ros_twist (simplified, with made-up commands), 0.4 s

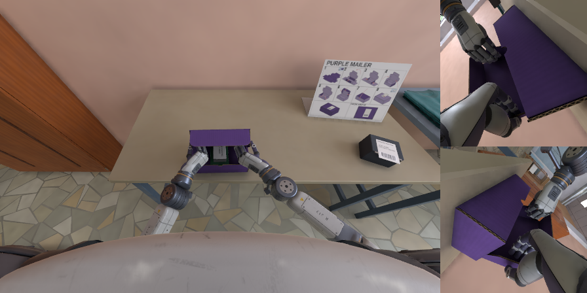R 489 -110 912, 100 -2 3, 2 100 2, 22, tips 15 28 124, 21 65 125, 4 65 125, -13 66 121, -27 68 109. L 488 106 911, 96 29 2, -28 94 -17, 0, tips 14 -33 124, 20 -46 123, 4 -49 125, -12 -52 120, -27 -49 109. Base. Head 0 54. Camera 122 0 1402, 58 0 -81, 0 -100 0

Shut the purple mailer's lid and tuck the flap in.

right_twist: {linear: {x: 0.001, y: -0.007, z: -0.001}, angular: {x: -0.06, y: 0.00, z: 0.12}}
right_gripper: {position: 0.022}
right_thumb: {thumb_x: 0.000, thumb_y: 0.000, thumb_z: 0.000}
right_index: {index_x: 0.000, index_y: 0.000, index_z: 0.000}
right_middle: {middle_x: 0.000, middle_y: 0.000, middle_z: 0.000}
right_ring: {ring_x: 0.000, ring_y: 0.000, ring_z: 0.000}
right_little: {little_x: 0.000, little_y: 0.000, little_z: 0.000}
left_twist: {linear: {x: 0.000, y: 0.000, z: 0.000}, angular: {x: 0.00, y: 0.00, z: 0.00}}
left_gripper: {position: 0.000}
left_thumb: {thumb_x: 0.003, thumb_y: 0.001, thumb_z: 0.001}
left_index: {index_x: 0.001, index_y: 0.003, index_z: -0.002}
left_middle: {middle_x: 0.000, middle_y: 0.000, middle_z: 0.000}
left_ring: {ring_x: 0.000, ring_y: 0.000, ring_z: 0.000}
left_little: {little_x: -0.002, little_y: 0.003, little_z: -0.001}
cmd_vel: {linear: {x: 0.000, y: 0.000}, angular: {z: 0.000}}
head: {pan: 0.00, tilt: 0.00}
